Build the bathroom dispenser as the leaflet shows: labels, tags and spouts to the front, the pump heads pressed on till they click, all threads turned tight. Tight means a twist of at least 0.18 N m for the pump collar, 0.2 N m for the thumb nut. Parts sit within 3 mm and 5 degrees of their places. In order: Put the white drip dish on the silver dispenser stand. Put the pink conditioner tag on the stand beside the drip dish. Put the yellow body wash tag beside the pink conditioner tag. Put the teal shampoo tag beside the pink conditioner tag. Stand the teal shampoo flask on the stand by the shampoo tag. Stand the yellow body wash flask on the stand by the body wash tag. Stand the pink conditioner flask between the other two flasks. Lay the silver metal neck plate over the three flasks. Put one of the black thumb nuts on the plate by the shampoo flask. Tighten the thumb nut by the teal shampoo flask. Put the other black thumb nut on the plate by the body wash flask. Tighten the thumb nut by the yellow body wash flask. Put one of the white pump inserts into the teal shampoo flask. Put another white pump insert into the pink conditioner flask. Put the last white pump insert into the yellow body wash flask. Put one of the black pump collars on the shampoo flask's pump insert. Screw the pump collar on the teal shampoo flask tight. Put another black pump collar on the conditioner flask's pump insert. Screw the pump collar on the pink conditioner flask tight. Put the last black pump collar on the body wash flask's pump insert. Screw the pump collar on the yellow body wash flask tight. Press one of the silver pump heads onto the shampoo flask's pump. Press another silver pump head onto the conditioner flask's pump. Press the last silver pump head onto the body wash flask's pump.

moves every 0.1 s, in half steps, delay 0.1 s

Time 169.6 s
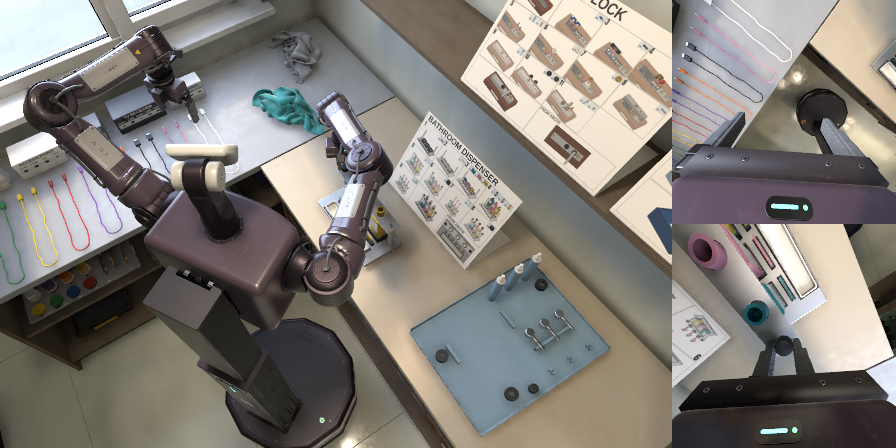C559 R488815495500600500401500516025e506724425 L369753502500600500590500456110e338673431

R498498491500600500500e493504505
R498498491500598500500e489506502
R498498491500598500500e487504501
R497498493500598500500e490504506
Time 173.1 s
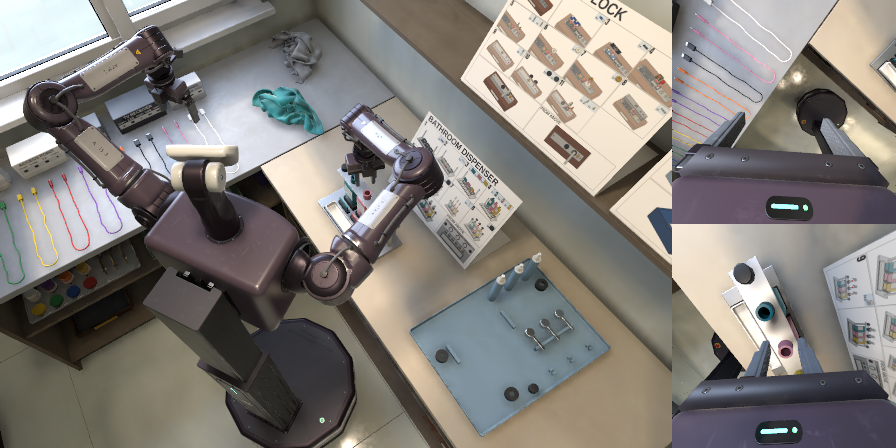C559 R508806467500600501598500521039e539709400 L369753501500600500590500456110e338674432

R579502395498474500500
R579504395500468500500
R581508393500460500500
R579510395498450500500
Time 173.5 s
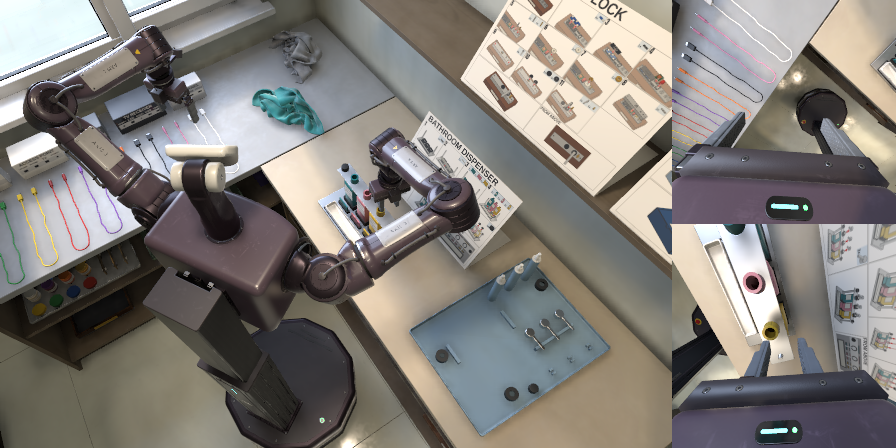C559 R526807443500600501591500543039e552710375 L369753501500600500590500456110e338674432

R579514397498444500500
R579518397498436500500
R577520396498428500500
R576522398500424500500
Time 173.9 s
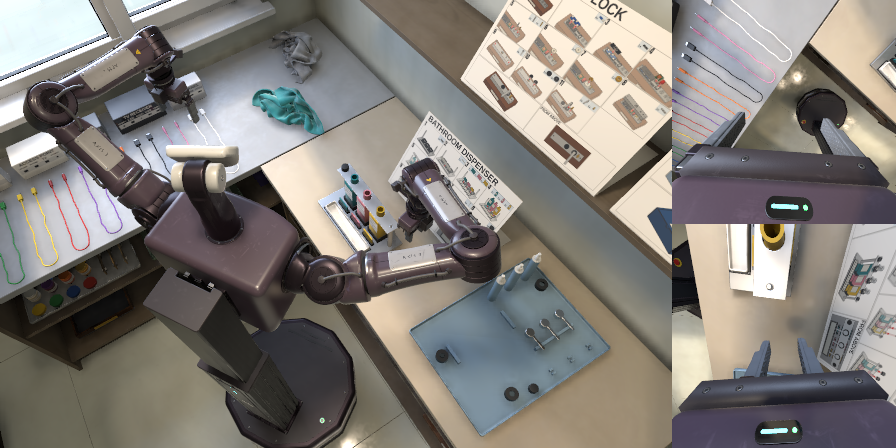C559 R543810420500600500562500578039e557716349 L369753501500600500590500456110e338674432

R576522398500420500500e492562388
R576522398500420498500e480564395
R577524396500420498500e472548406
R576522398500420498500e469536421
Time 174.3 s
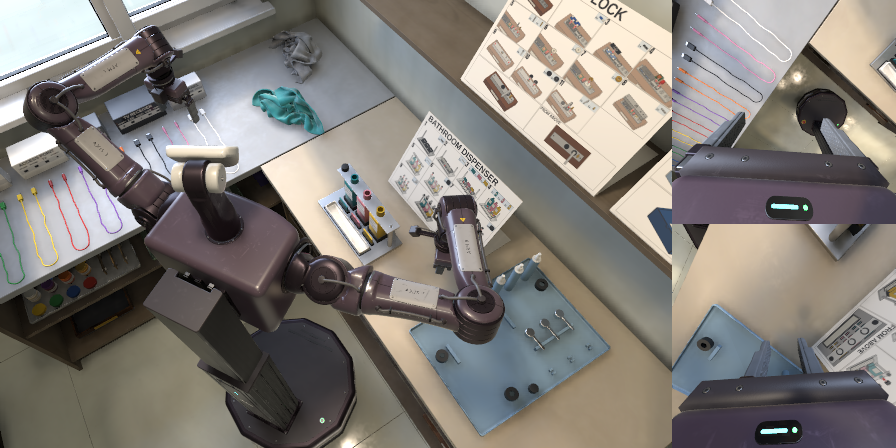C559 R560815397499600501506499600039e552729324 L369753501500600500590500456110e338674432

R576522398498420498500e468518433 Le503500505
R576524398498420498500e470504444
R576522398500420500500e475496457
R576520400500418498500
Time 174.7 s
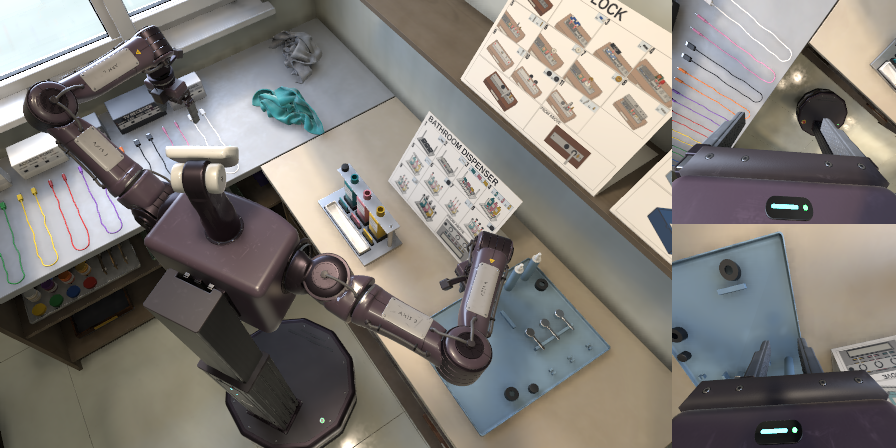C559 R577821374500600500448500585039e544731311 L369753501500600500590500456110e338674432

R576522400500418498500
R576522398500420498500
R576522398500420498500
R574522400500420498500
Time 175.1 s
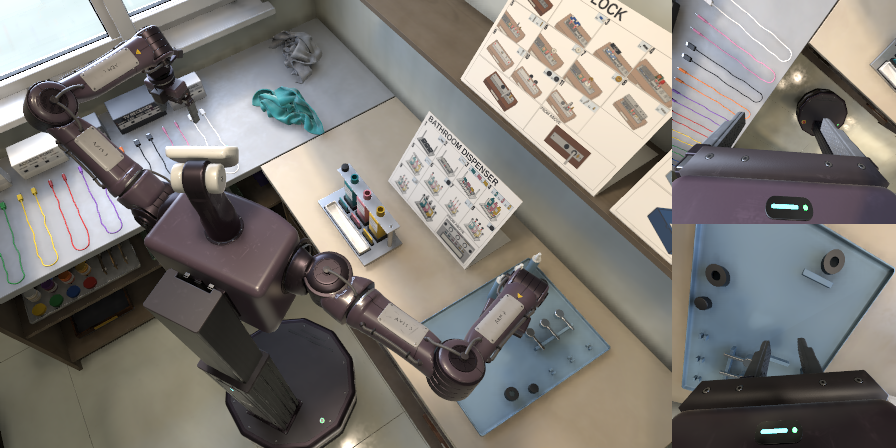C559 R594826351500600500408500539039e542729307 L369753501500600500590500456110e338674432

R573522402500420500500e517498524
R570520407498424500500e523502534
R562520417498434498500
R542524442500452498500
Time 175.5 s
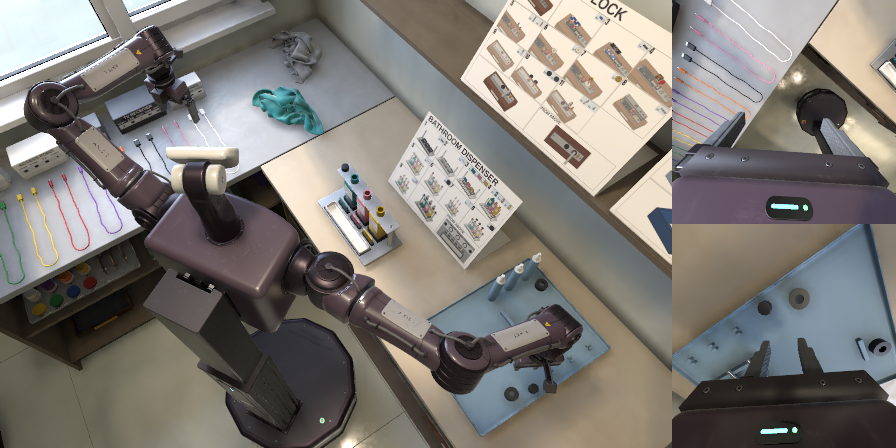C559 R610831330499600500402499481039e546729314 L369753501500600500590500456110e339674432

R522526466500472498500
R507524485500488498500
R499518496
R498512500
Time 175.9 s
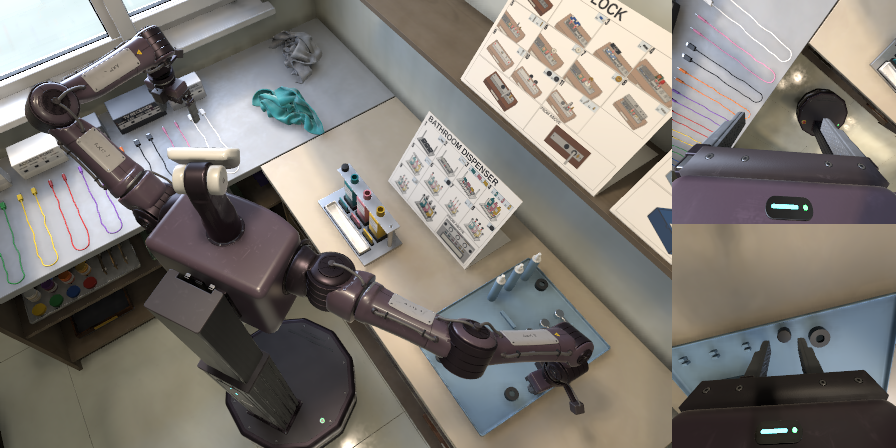C559 R615837323500600501407500463039e549730318 L369753501500600500590500456110e338674432

R498506500
hold
hold
hold
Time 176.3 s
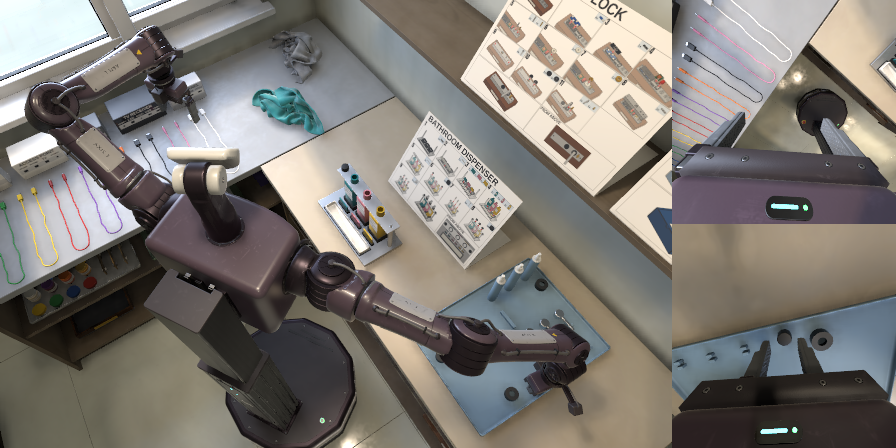C559 R615839323500600500407500463039e549731319 L369753501500600500590500456110e338674432

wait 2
R495498503
hold
R496496501
hold
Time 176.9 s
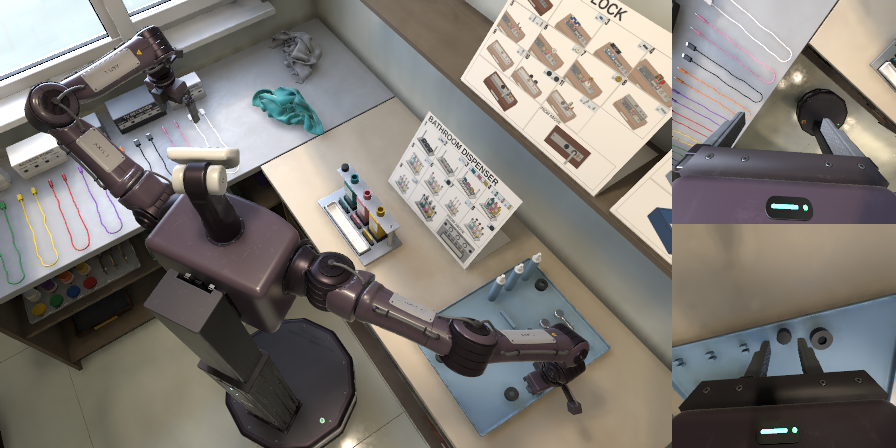C559 R614839323500600500407500464039e549731319 L369753501500600500590500456110e338674432

hold
R498498500
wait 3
R498512500
R498526500
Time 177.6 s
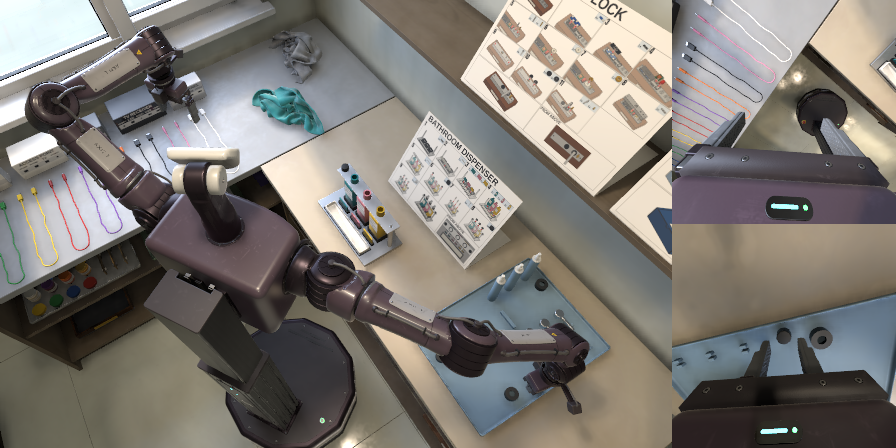C559 R614839323500600501407500464039e549731319 L369753501500600500590500456110e338674432

R498530500
R498530500
R496524499
R496514499
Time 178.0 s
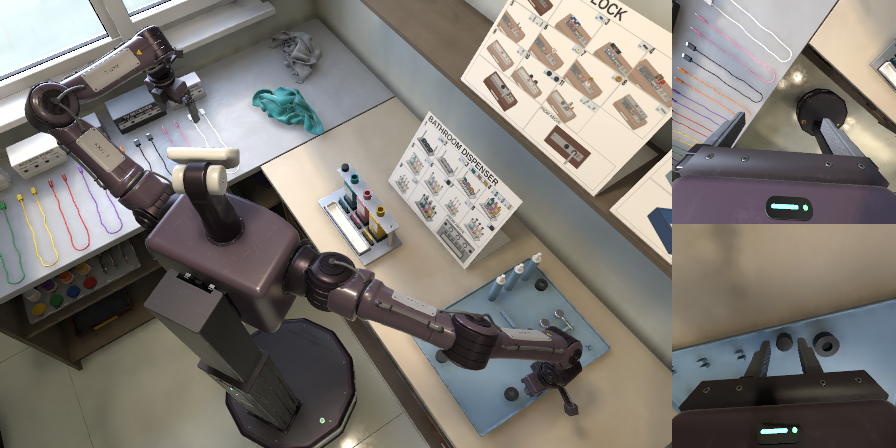C559 R614846324500600500407500463039e551733323 L370753501500600500590500456110e338674432

R498506500
R498502500
R498500500
hold
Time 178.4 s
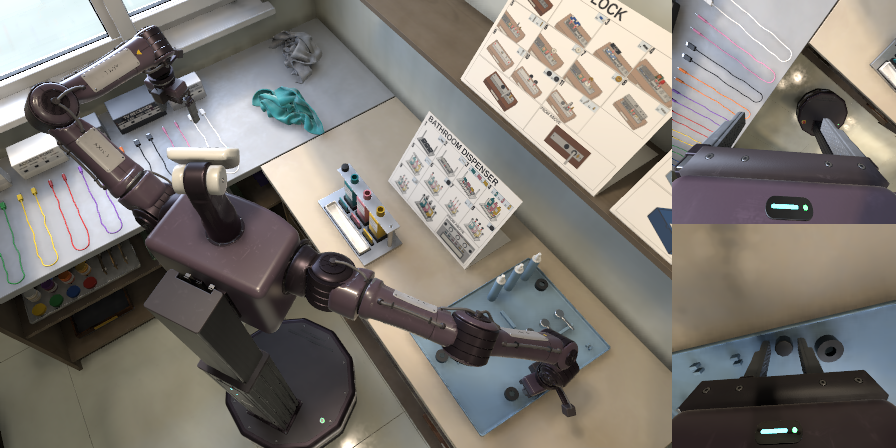C559 R614848324500600500407500464039e551733324 L369753501500600500590500456110e338674432

hold
R498498498498500500462
hold
R498498500500500500500
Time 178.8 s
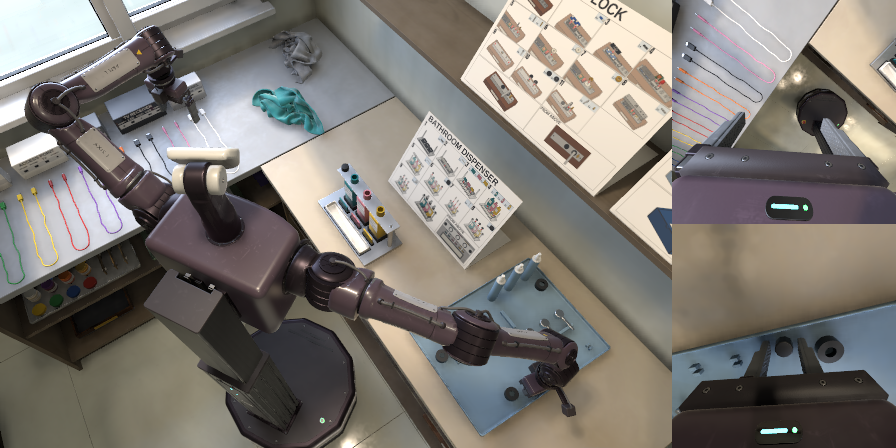C559 R614848324500600500407500463039e551733324 L369753501500600500590500456110e338674432

hold
hold
hold
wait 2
R496482499
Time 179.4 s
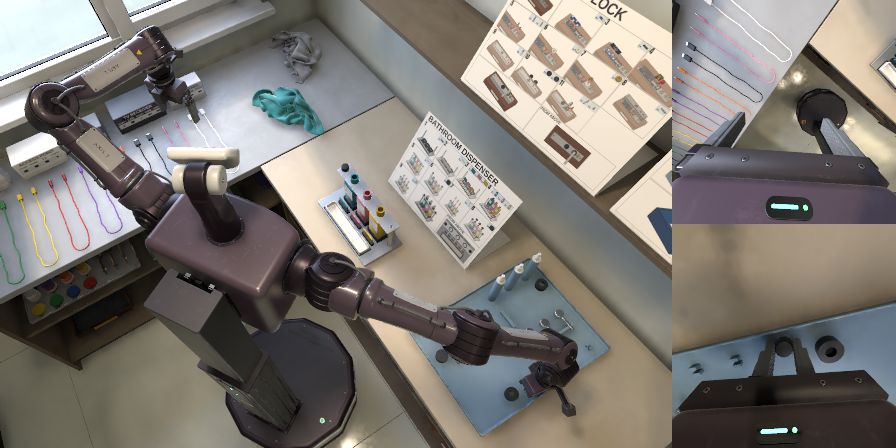C559 R615848324500600500407500464025e552733324 L369753501500600500590500456110e338674432

R493464505
R475450527e484474464
R453444553500496500500
R435444571500494500500
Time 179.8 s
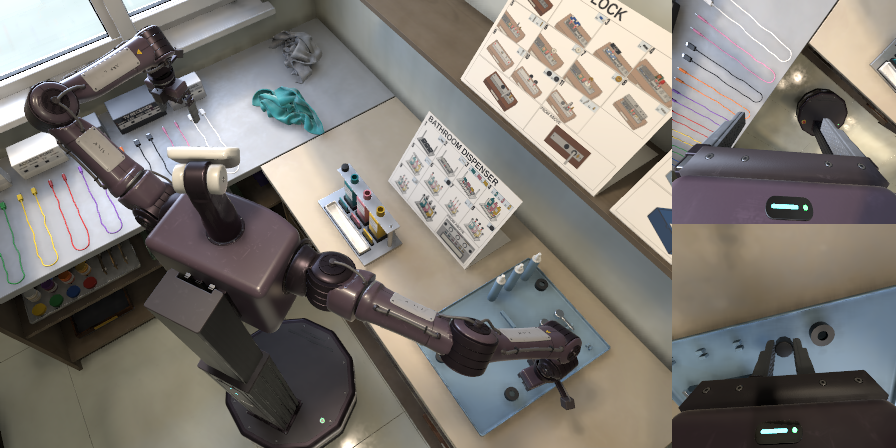C559 R610839330501600500407500462025e547728315 L370752501500600500590500456110e338674432

R425450586500494502500
R424456592500492502500
R422460593502488502500
R422462591502484500500e494506490
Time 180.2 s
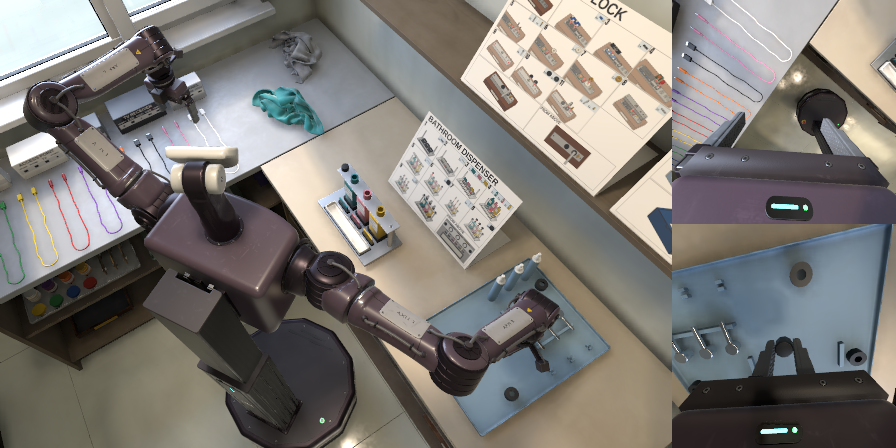C559 R593828350500600500410500456025e542725308 L369753501500600500590500456110e338674432

R420464593500478500500
R420466593500470502500
R420470593500464502500
R419472595500460500500
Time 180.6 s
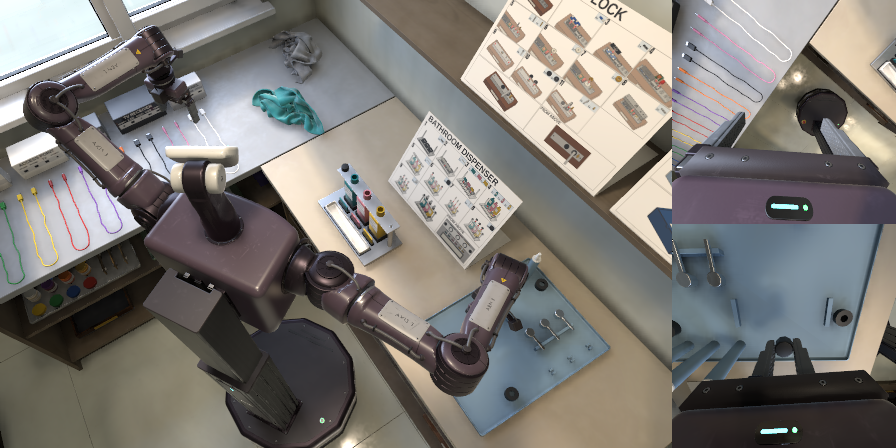C559 R576821371500600500422500437025e544726311 L369753501500600500590500456110e338674432

R420474593500456500500
R420474593500454502500
R419474595502454502500
R421474595502454500500
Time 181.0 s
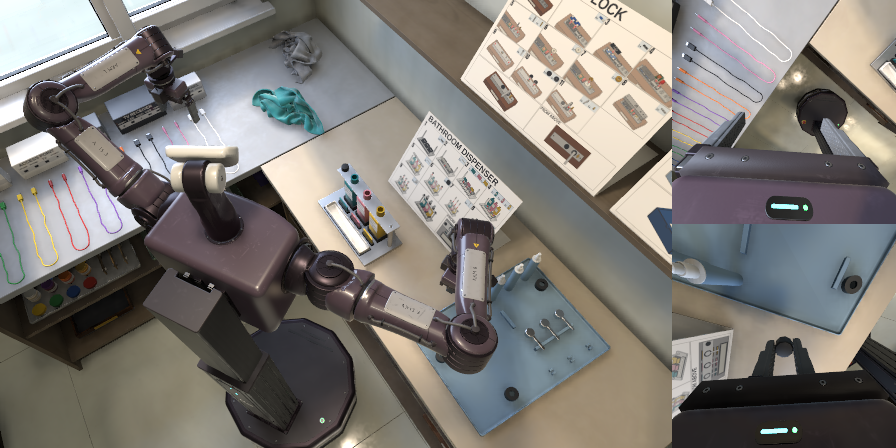C559 R559815393500600500449500414025e551728323 L369753501500600500590500456110e338674432

R422474593500454500500
R420474593500454500500e528500605 Le503500503
R419474595500454500500e522484614
R420472593500454500500e510468619 Le503500505
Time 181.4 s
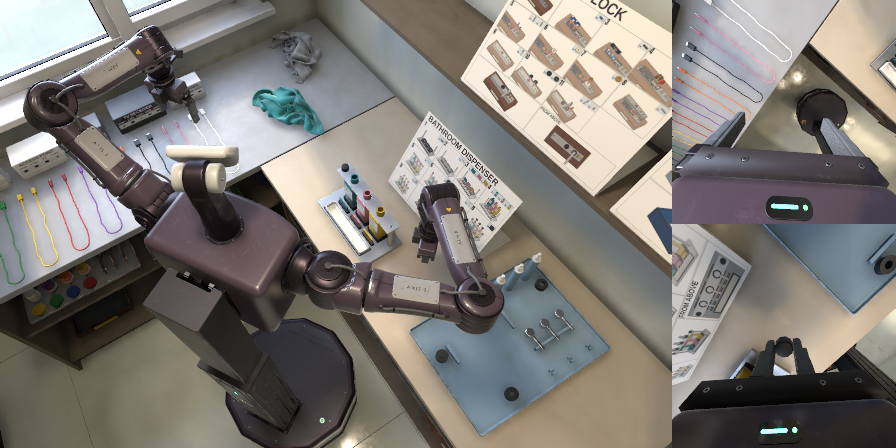C559 R542810415500600500482500402025e557728345 L369753501500600500590500456110e338674432

R420476591500456502500e497454622
R428476584500458500500e487444614
R436480574502462500500e475442601
R456498552502474500500e478456569
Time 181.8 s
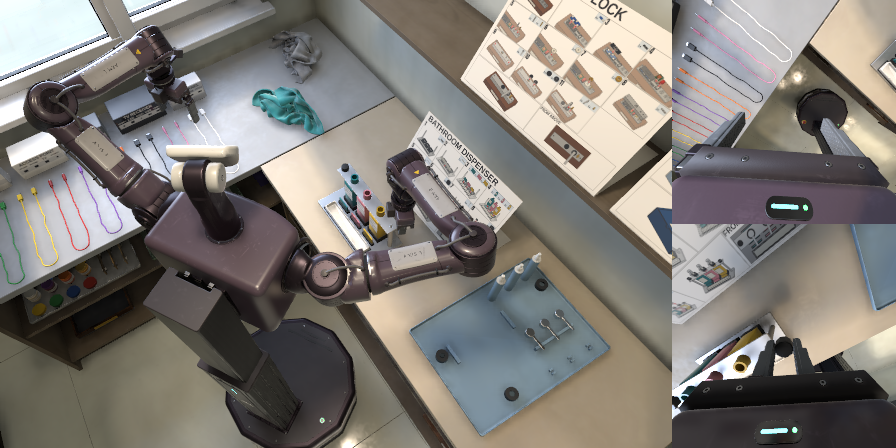C559 R526805434500600500515500401025e555716370 L369753501500600500590500456110e338674432

R476514525502486500500e482476545
R490518508
R500518500
R503514497
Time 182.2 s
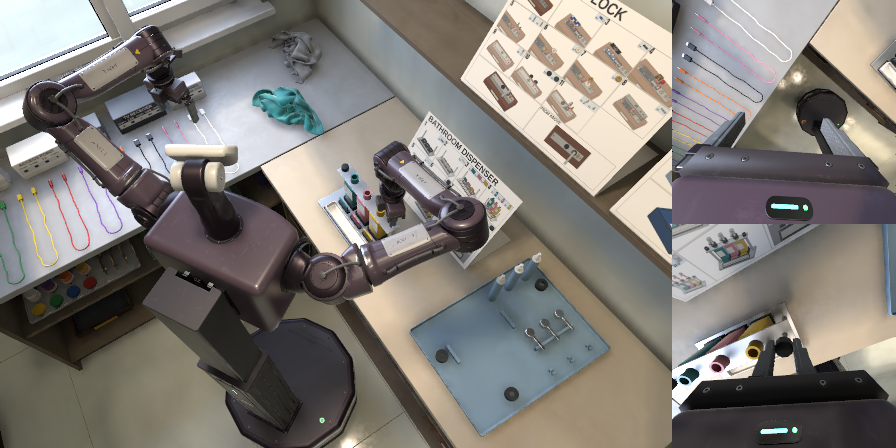C559 R523809438500600500521500402025e553714376 L369753501500600500590500456110e338674432

R500506498
hold
hold
hold
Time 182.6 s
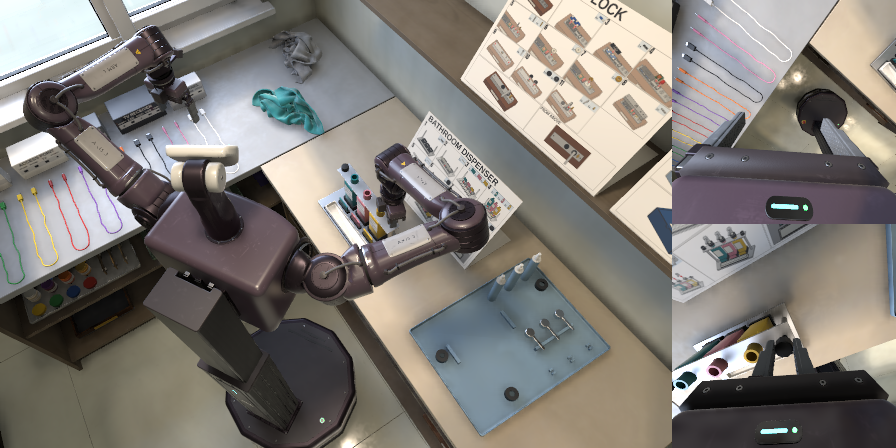C559 R523810438500600500521500402025e553714376 L369753501500600500590500456110e338674432

hold
hold
R500500498
R503502497
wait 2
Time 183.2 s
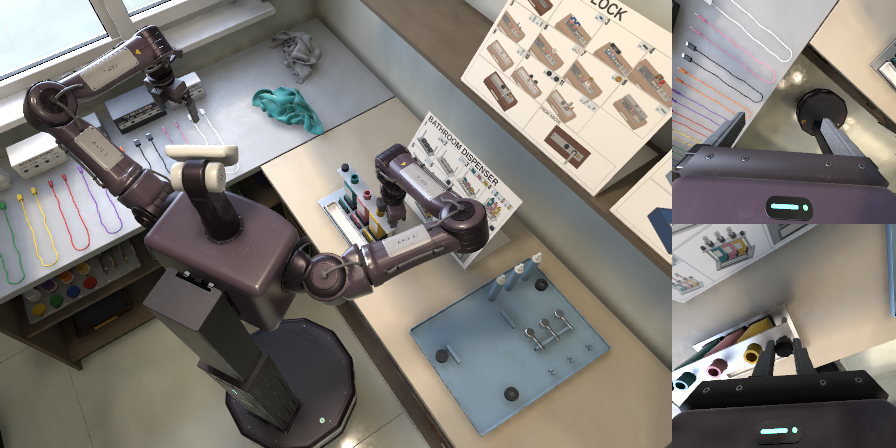C559 R523810438500600500521500402025e553714376 L369753501500600500590500456110e338674432

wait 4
R499508496
R499514496
R498514498
R498512498
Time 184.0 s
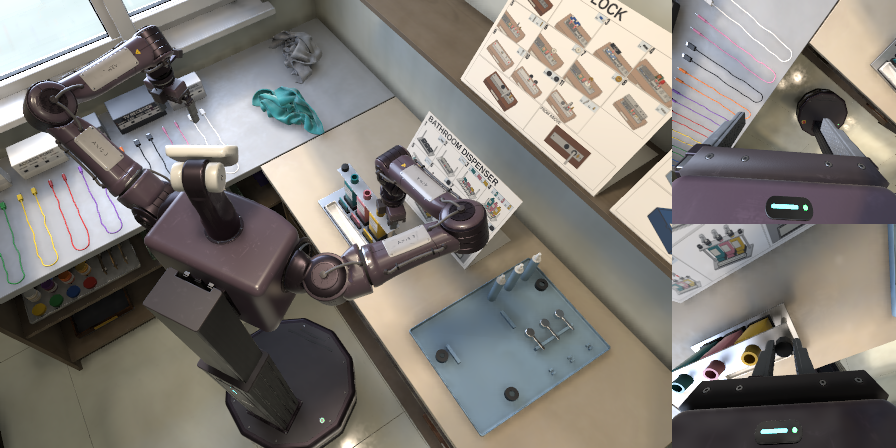C559 R523812438500600500521500402025e553715376 L369753501500600500590500456110e338674432

R498508498
R500504498
hold
hold
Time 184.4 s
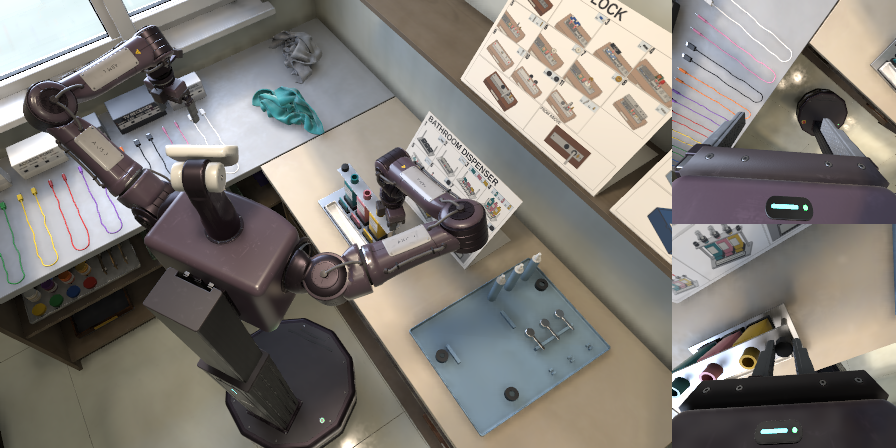C559 R523814438500600500521500402025e553716377 L369753501500600500590500456110e338674432

hold
R501502496
R501506496
R498506498
R500504498
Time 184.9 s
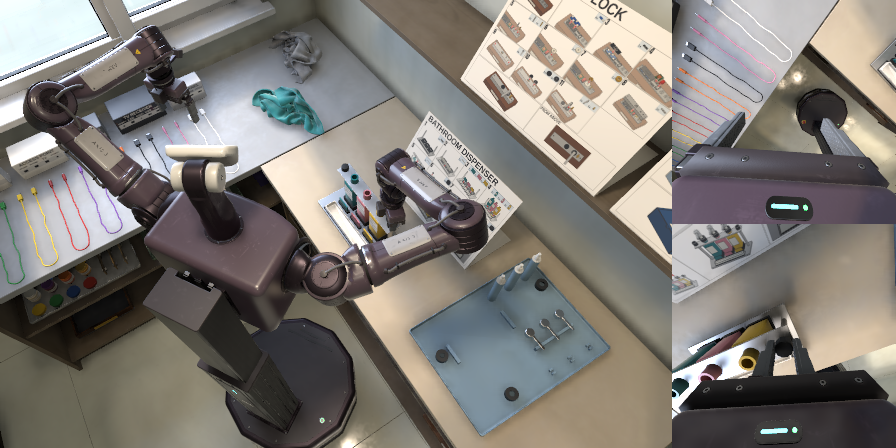C559 R522815438500600500521500402025e553716377 L369753501500600500590500456110e338674432

hold
hold
hold
R501504496500542500500
R501504496500584500500
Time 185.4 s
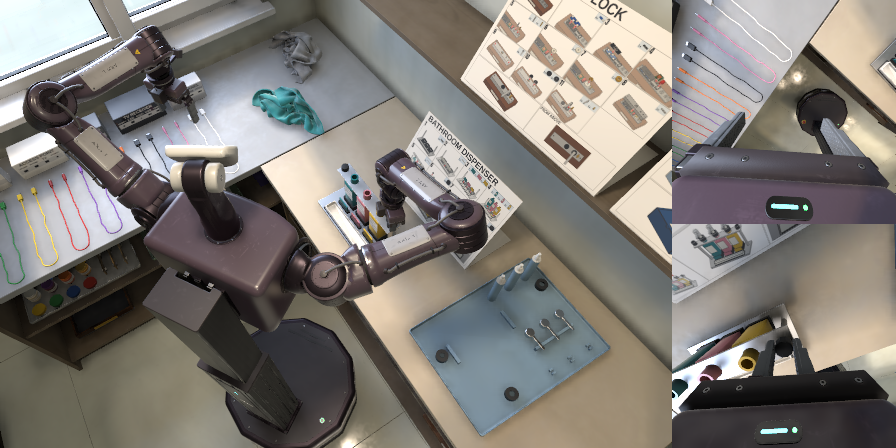C559 R522815438500600500516500401025e553717377 L369753501500600500590500456110e338674432

R501502496500598500500
R501502496500602500500e499508504
R501502496500602502500
R501502496500600500500
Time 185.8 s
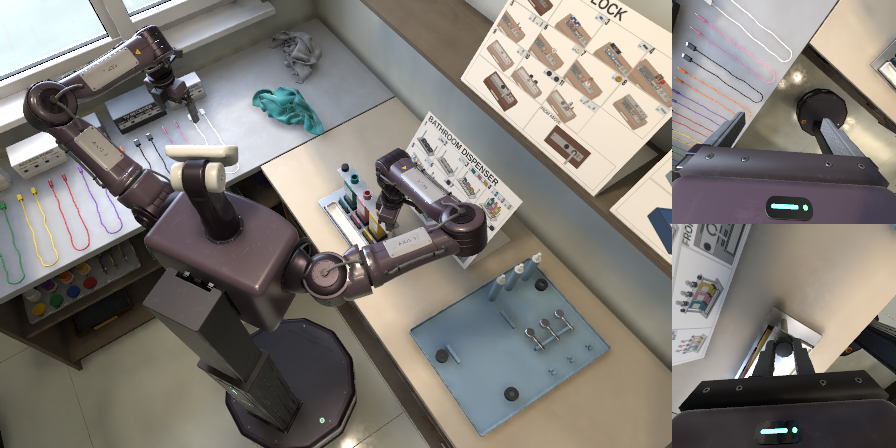C559 R522815438500600500445500417025e554720376 L369753501500600500590500456110e338674432

R501502496500602500500e499500504
R501502496500602502500
R501502496500600500500e499504504
R501502496500600500500
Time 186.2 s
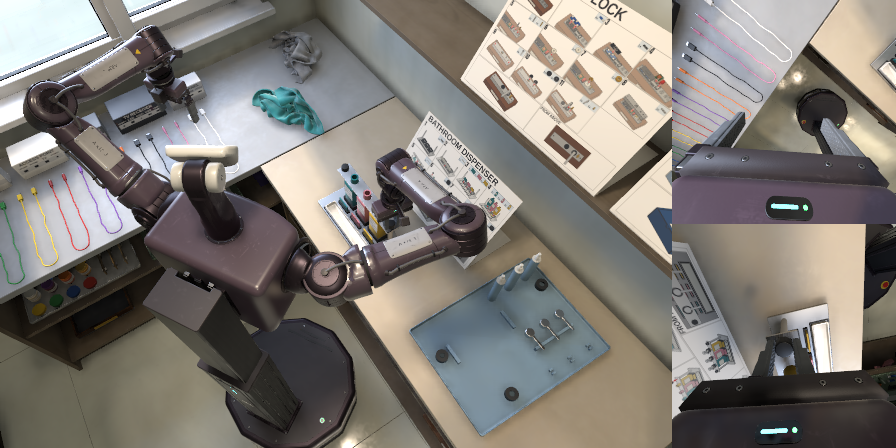C559 R523815438500600500402500479025e554720376 L369753501500600500590500456110e338674432

R501502496500600500500e496494507
R501502496500600500500
R501502496500600500500
R501502496500600500500e499506504
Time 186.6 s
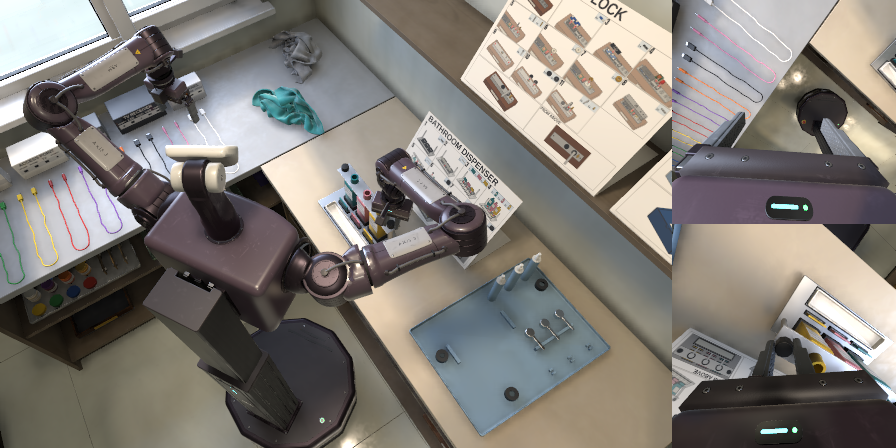C559 R523815438500600500415500553025e554721376 L369753501500600500590500456110e338674432

R501502496500600500500e496490507
R501502496500600500500
R501502496500600500500
R501502496500600500500e500496502
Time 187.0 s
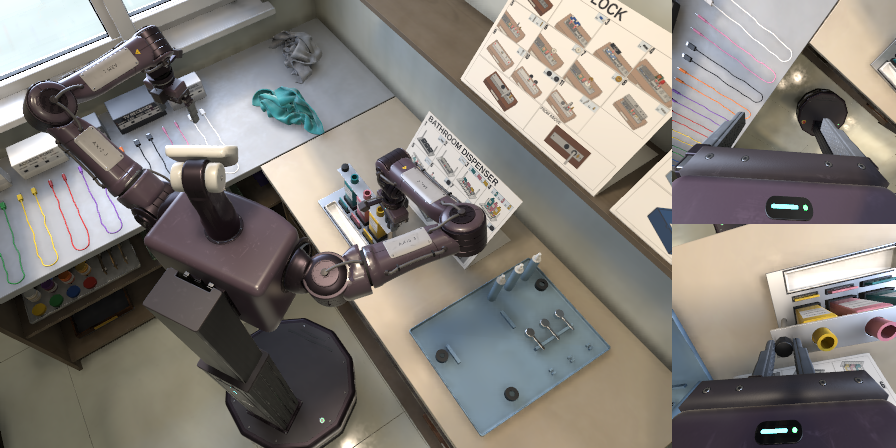C559 R523815438500600500476500597025e554721376 L369753501500600500590500456110e338674432

R501502496500600500500e496490507
R501502496500600500500
R501502496500600500500e502508498
R501502496500600500500e496496507
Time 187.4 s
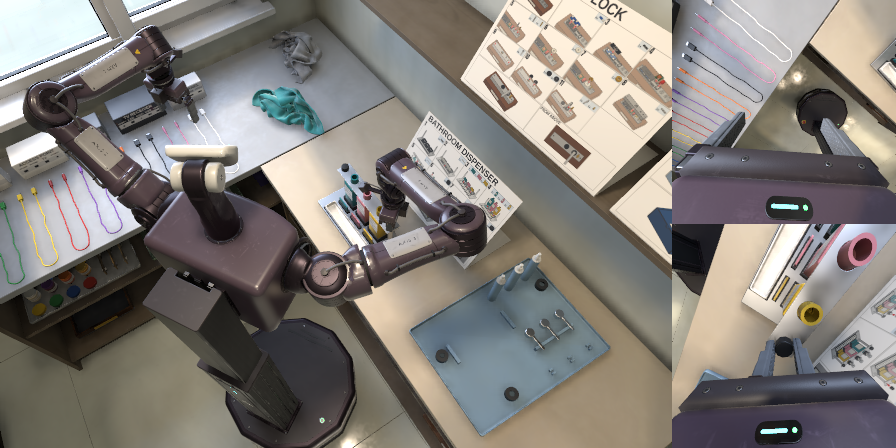C559 R523815438500600500551500586025e554720376 L369753501500600500590500456110e338674432

R500502498500600500500
R500502498500600500500e499506504
R501502496500600500500
R501502496500592500510e500494502
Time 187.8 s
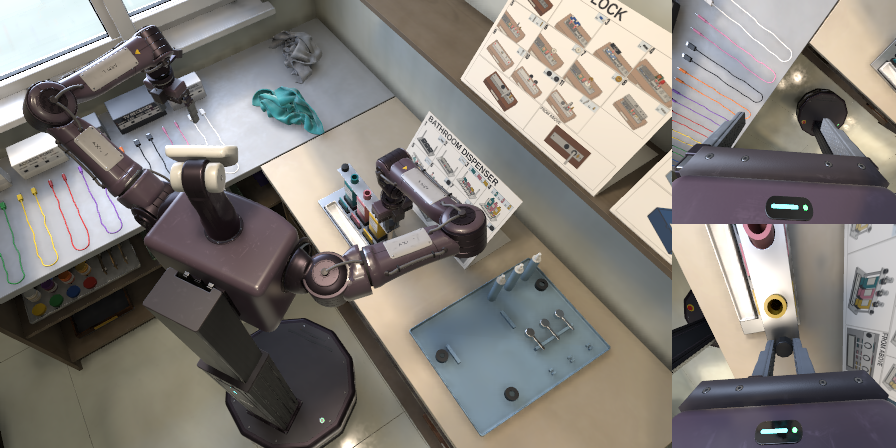C559 R523815438500600500597500526025e554721376 L369753501500600500590500456110e338674432

R501502496500556500506
R500502498500520500500
hold
hold
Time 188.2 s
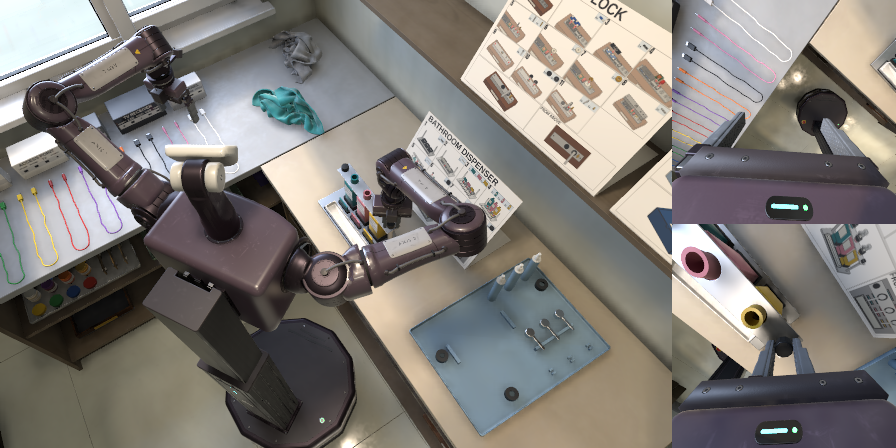C559 R523815438500600500600500490030e554720377 L369753501500600500590500456110e338674432

R500498498
hold
hold
hold
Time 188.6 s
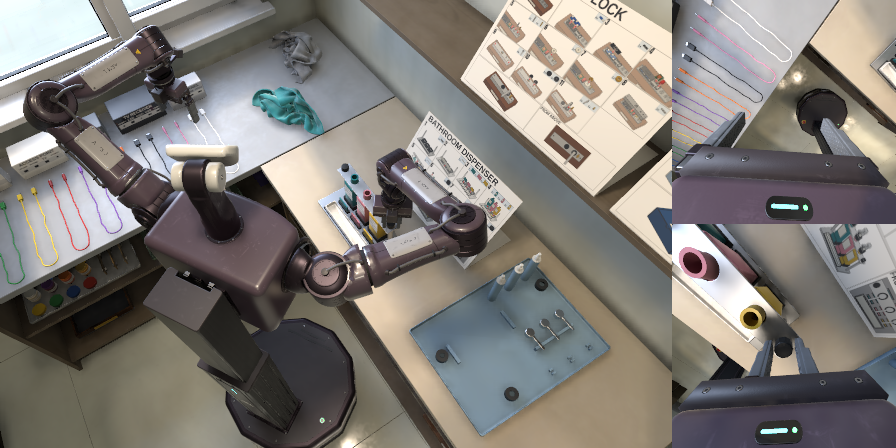C559 R523815438500600500600500491031e554720377 L369753501500600500590500456110e338674432

hold
hold
R500500498500456500500e496492507
R500500498500414500500
R498498498502402500500e494484507
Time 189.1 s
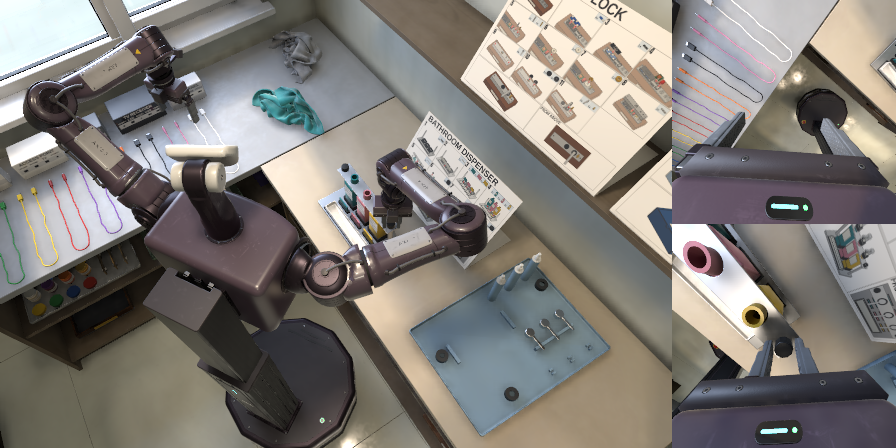C559 R523815438500600500599500514031e553718377 L369753501500600500590500456110e338674432

R498498498500400500500
R500498498500400500500
R501500496500402500500
R501500496502402500500e495482505
